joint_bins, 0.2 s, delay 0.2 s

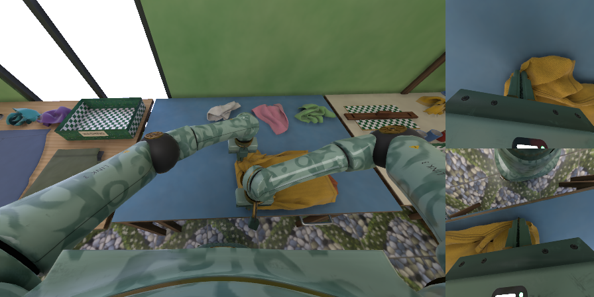R joints 76 28 -115 122 81 -86 126, 284 -97 799, -2 0 -100, -4 100 0, 2. L joints 69 -12 -88 45 93 -92 -91, 491 -77 800, 0 1 -100, 5 -100 -1, 3. Torso joints 343. Base. Head 0 54. Camera 137 0 1369, 58 0 -81, 0 -100 0

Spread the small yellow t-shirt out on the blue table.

140 130 131 138 142 123 133 0 135 133 132 140 137 115 138 0 128 128 128 128 128 128
